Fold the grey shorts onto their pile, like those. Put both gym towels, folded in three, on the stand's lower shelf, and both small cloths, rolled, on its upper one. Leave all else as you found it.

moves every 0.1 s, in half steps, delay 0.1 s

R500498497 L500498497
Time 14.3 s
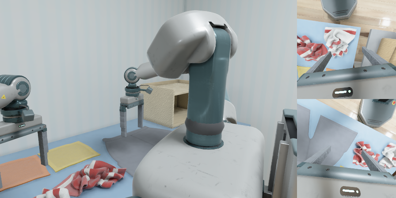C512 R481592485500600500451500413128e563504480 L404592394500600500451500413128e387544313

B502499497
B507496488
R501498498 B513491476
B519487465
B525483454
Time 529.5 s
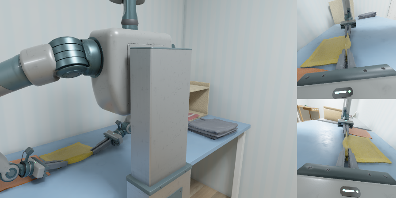C512 R421637521433529432428497569012e498546600 L395637491554530578581504442007e336542406

R502500504501500498494
R502498504501500498495 L500498500
R502498501501500498495 L500498500
R502500501
L501498498
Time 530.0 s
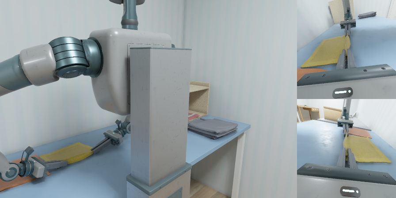C512 R421637521433529431428497569008e498546600 L395637491554531578581504442007e335541406

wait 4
L498500499
hold
hold
hold
R503490502506500505504 L500488497505500504497
R503478502511500512500 L500476497509498507500
R503468505514500514504 L497466498513500513500
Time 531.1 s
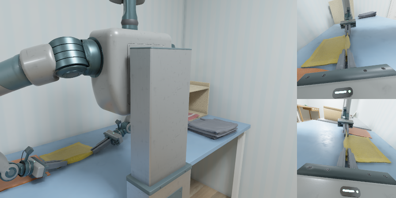C512 R421637521433530432428496569010e498545600 L395637491554531578581505442006e335541406

R502462504515500517500 L498462499513500516500
R499458504516500518500 L497460500516504518500
R498458506518500522500 L494458501518504522504
R495454506521498525500 L492454504521506525500
R495452506524498527500 L489450504523506529500
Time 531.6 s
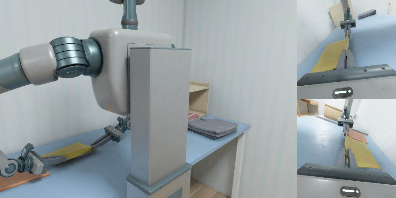C512 R420630522430529435429480568010e506544602 L394630491552529581579519442005e335538399

R493450505526498528504 L486448504525506530500
R492450507528500530500 L485448503525506533500
R491450505528500530500 L485450503528506532500
R489452507529500531500 L486452504528506532500
R489454507529500531500 L486454504528506532500e511496460
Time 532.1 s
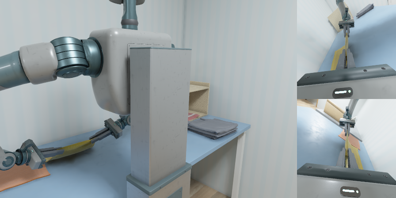C512 R418620523425526439435455561011e517544603 L391620492549526583570545445005e336534391

R489454507529500534500 L485456506527504534500
R489456507529500534500 L485456503528504535500
R489458507531500535500 L483456505530502537500
R489460507532500533500e533518491 L483458505530504537500
R489460507532502533500e530520488 L483460505533504536500
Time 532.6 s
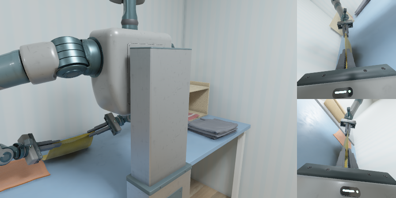C512 R415611524420521444448430548011e526548601 L388611494547521586555570453005e338532383

R488460508531502535500e528522487 L485460506533504536500
R488462508533502536500e528524484 L485462506533502536500
R489464507533502536500 L485462506531502538500
R491464508533502536500 L485466506531502538500
R491468508533502536500 L488468506534502537500
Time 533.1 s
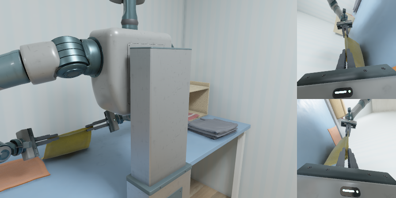C512 R412603525415513448468410530011e532552598 L385603495544513589533589470005e340532379

R493472509532502533500 L488472506532500533500
R495480506524502524500 L492480504524500524500
R499488504
hold
hold
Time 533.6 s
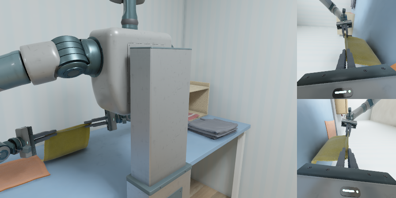C512 R410598526413506451487402512011e535556596 L383598497543506590514598487005e341534378

hold
R502492504510500513500 L496490502511500512500
R498484506520502523500 L493484505523502523500
R495478509529502531500 L492478507531502532500
R495476509532502533500 L491478508531502535500
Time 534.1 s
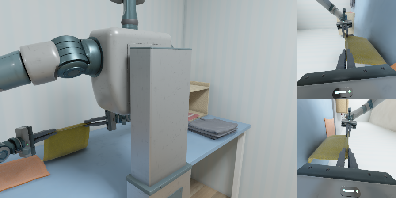C512 R410597527413502451495400505011e536557596 L382597497543502590506600495005e341535378

R495478509532502533500 L491476508534502535500
R495478509533502536500 L491478508534502535500
R495480509533502536500 L491478508535502536500
R495478509533502536500 L491478508535500536500
R495480509534502535500 L491480508535500536500e498516519
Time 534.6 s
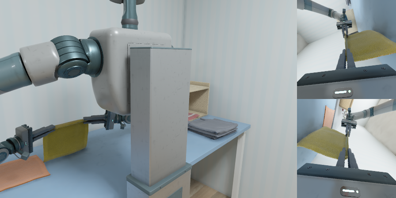C512 R408593529413492452519404482011e536560594 L380593500545492589482597518005e342538379

R497482507534502535500 L492482507534502535500
R497482507534502535500 L492482507534502535500
R497484507533502536500 L492484507534502535500
R497486507533502536500e484508498 L493486505537500534500
R498488506534502535500 L493488505537500534500
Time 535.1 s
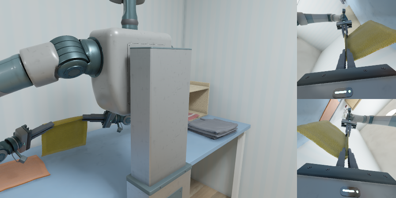C512 R407589530415483450541418460010e534562592 L378589501549483585460583540005e341541382

R498488506534502535500 L493490505537500534500
R498490506534502535500 L495492503534500535500
R499492507534500535500 L498492503534500535500
R501494506534500535500 L498492503534500535500
R501496506534500535500 L498494503535500536500
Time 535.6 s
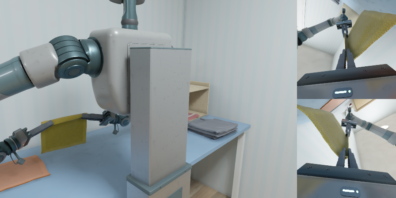C512 R405588532420475445557442442010e531564592 L377588503555475580443559557005e342545386

R501496506534500535500 L498496503537500534500
R501496506534500535500 L498496503537500534500
R501496506534500535500 L498496503535500533500e498516532
R501494506534500535500 L499496504534500535500
R502496507534500535504 L499496504535500536500
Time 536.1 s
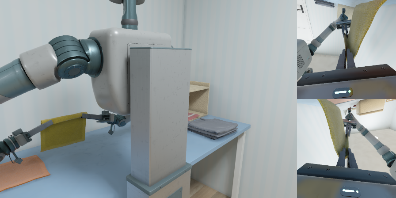C512 R405587532427471439568473432009e527566591 L376587504561470573432528568005e342549391

R502496507534500535500 L500496503535500536500
R503496505534500535500 L500496503535500536500
R503496505535500536504 L500496503535500533500
R503496505535500536500e475496503 L500496503535500533500
R503496505535498536500 L502496504535500533500
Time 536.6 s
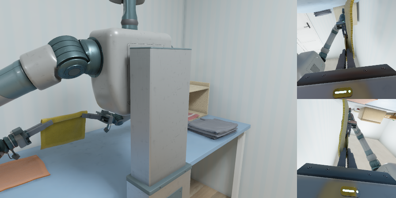C512 R404587534434470431570507429006e524566591 L376586505569470566429494571005e342552396

R505498507534498535500 L502496504535500536500
R505498507534500535500 L502498504535500536500
R505498507534500535500 L502498504535500536500
R503498505534500535500 L502498504535500536500
R503498505535498536500 L500496503534500535500
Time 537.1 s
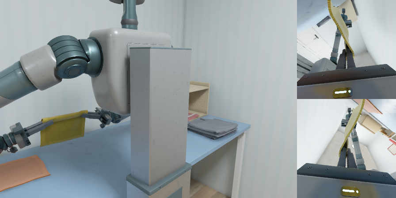C512 R404586535441472424564540435006e520565591 L376586506576472559435460565005e342553400

R505498504535498536500 L502498501534500535500
R505498504532498533500 L502498501533500532500
R505498504524500524500 L503498500525502523500
hold
hold
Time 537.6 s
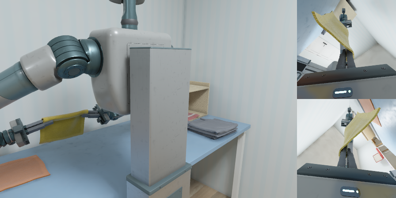C512 R404586536447477419553566447006e517565592 L376586507581477553446435554005e342554403

hold
L501500498502500501500
hold
hold
hold
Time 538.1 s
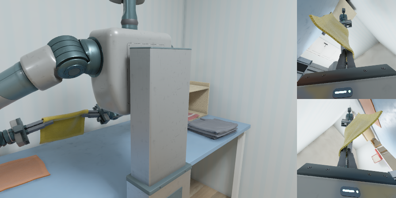C512 R404586536447477418552567447006e517564592 L376586507582477553447433553005e342554404

hold
hold
R506500499511500512500 L502498497511500512500e495494509
R506500502521500522500 L503498500521500522500
R506498502530498529500 L503498500529500531500
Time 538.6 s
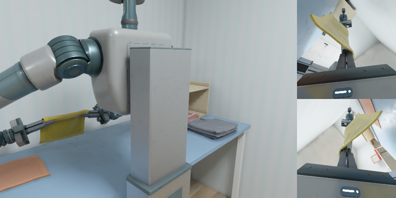C512 R405586536447478418550570449006e517564592 L376586507582478552449430551005e342554404

R506500505533498532500 L502500501532500533500
R505500504532498533500 L502500501532500533500
R505500504532500533500 L502500501533500532500
R506500502532500533500e494488508 L502500501535500533500
R507500503534500535500 L504500501534502535500
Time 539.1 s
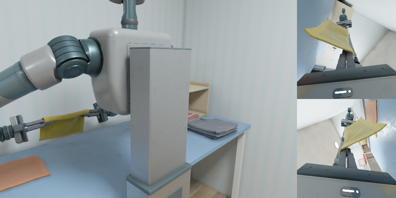C512 R405587536452486414532589467006e516563593 L376586508586486549467412533005e341553405

R506502505535500533500 L503500502534502535500
R505502507535500533500 L503500502534500535500
R505502507535498533500 L503502502533500532500
R506502505534498535500 L502502501533500532500
R506502502532498533500 L502502501534500535500
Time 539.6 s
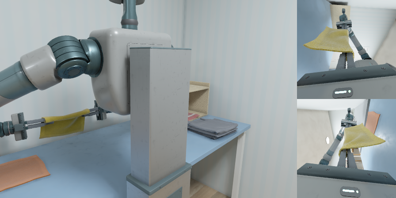C512 R405587538454496412510599490006e517560595 L376587509589495546489401511005e340552405

R505502504532500533500 L502502501534500535500
R506502505533500532500 L503500502534500535500e494488498
R506502505535500533500 L503502502532500533500
R506502505535498533500 L503502502534500535500
R505502507534498535500 L503502502534500535500
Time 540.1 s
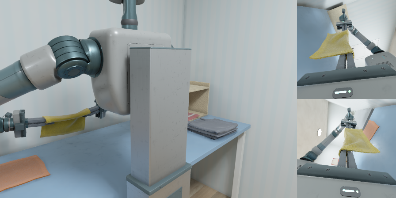C512 R405588538453506412487598513006e518559596 L377588509589506546513402487005e340550403

R505504507534500535500 L502502504534500535500
R505504507534500535500 L502502504535502533500
R505504507535500533500 L502504504535502533500
R505504507535500533500 L502504504534500535500
R507506508533500532500e513490506 L502506504532500533500
